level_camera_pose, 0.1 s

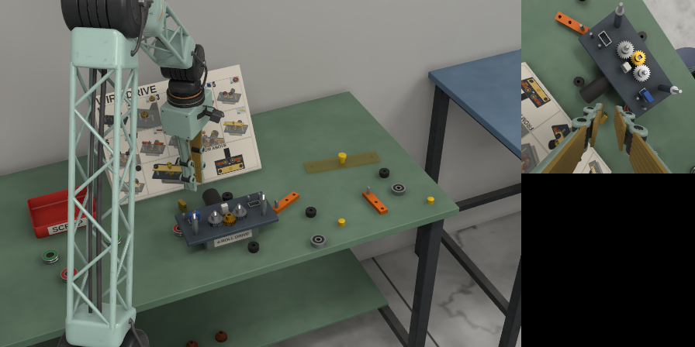R -214 1169 1496, -2 100 0, -39 -1 -92, 26. Base. Camera 1298, -2 61 79, 100 4 0
R447792624498600500461499408026 B500500500

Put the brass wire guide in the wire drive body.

R441796627504600497443500418026
